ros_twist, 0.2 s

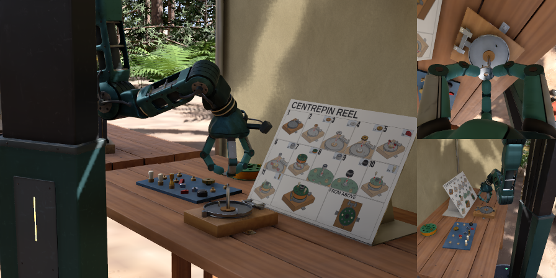R 109 -338 118, 1 -1 -100, -89 46 -1, 25, tips 0 -21 136, 18 11 137, -17 10 137. Base. Camera -1225 -934 477, 88 43 -18, 44 -90 1

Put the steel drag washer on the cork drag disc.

twist: {linear: {x: -0.017, y: -0.013, z: 0.001}, angular: {x: 0.04, y: -0.01, z: -0.06}}
gripper: {position: 0.010}
thumb: {thumb_x: 0.000, thumb_y: 0.000, thumb_z: 0.000}
index: {index_x: 0.000, index_y: 0.000, index_z: 0.000}
middle: {middle_x: 0.000, middle_y: 0.000, middle_z: 0.000}
cmd_vel: {linear: {x: 0.000, y: 0.000}, angular: {z: 0.00}}
